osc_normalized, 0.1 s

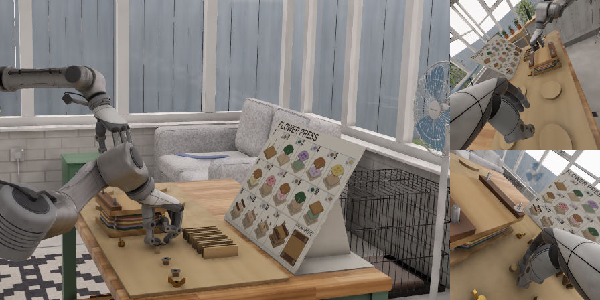R 682 -142 13, 4 1 -100, 94 35 4, 1, tips 18 40 123, 18 67 124, 7 47 74, -11 44 66. L 656 317 121, 0 0 -100, -51 86 0, 34, tips 14 -26 134, 25 -75 135, 6 -76 135, -11 -76 131. Base. Camera 274 -1629 526, 34 92 -19, 94 -34 3

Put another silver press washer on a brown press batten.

[0.004, -0.003, 0.038, 0.000, 0.000, 0.000, 1.00, 0.000, 0.000, 0.000, 0.000, 0.000, 0.000, 0.000, 0.000, 0.000, 0.000, 0.000, 0.000, 0.000, 0.000, 0.000, 0.000, 0.000, 0.000, 0.35, 0.000, 0.000, 0.000, 0.000, 0.000, 0.000, 0.000, 0.000, 0.000, 0.000, 0.000, 0.000, 0.000, 0.000, 0.000]
